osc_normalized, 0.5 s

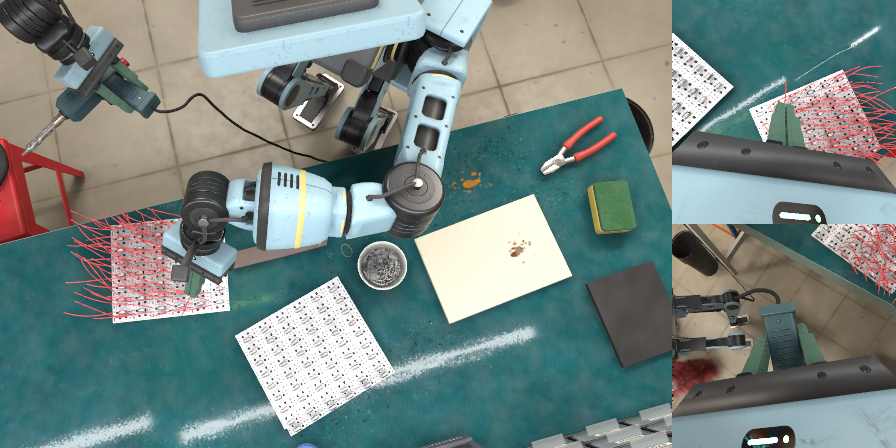R 486 -186 105, 0 58 -82, 100 1 0, 37. L 724 94 78, 60 3 -80, 2 -100 -2, 0. Camera 688 361 1050, -19 -11 -98, -50 86 0

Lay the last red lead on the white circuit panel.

[0.000, 0.000, 0.000, 0.000, 0.000, 0.000, 0.50, -0.302, -0.105, 0.003, -0.005, -0.037, 0.542, 0.98]
